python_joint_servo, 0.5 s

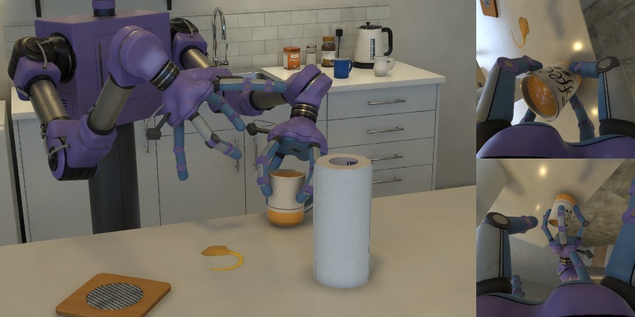R joints 55 16 84 100 -133 -57, 755 -230 1228, 43 56 -70, -62 75 22, 100, tips 0 -60 178, 146 0 157, 0 60 179, -146 0 157. L joints 67 -20 39 52 -99 36, 809 -137 1085, 23 -58 -78, -93 11 -35, 75, tips 0 49 178, 49 1 177, -2 -45 177, -52 -1 178. Camera 1782 -1286 1633, -67 69 -29, 72 69 -2
right.servo_j([0.959, 0.276, 1.458, 1.739, -2.315, -1.003])
right.gripper.move(0.100)
right.move_thumb(0.000, -0.060, 0.178)
right.move_index(0.146, 0.000, 0.157)
right.move_middle(0.000, 0.060, 0.179)
right.move_ring(-0.146, 0.000, 0.157)
left.servo_j([1.164, -0.347, 0.684, 0.916, -1.726, 0.628])
left.gripper.move(0.075)
left.move_thumb(0.000, 0.049, 0.178)
left.move_index(0.049, 0.001, 0.177)
left.move_middle(-0.002, -0.045, 0.177)
left.move_ring(-0.052, -0.001, 0.178)

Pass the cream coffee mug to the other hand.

right.servo_j([0.973, 0.257, 1.432, 1.734, -2.320, -1.023])
right.move_index(0.145, 0.000, 0.158)
left.servo_j([1.164, -0.348, 0.692, 0.921, -1.727, 0.630])
left.gripper.move(0.060)
left.move_thumb(0.000, 0.021, 0.166)
left.move_index(0.015, -0.002, 0.162)
left.move_middle(0.000, -0.007, 0.159)
left.move_ring(-0.012, 0.002, 0.160)
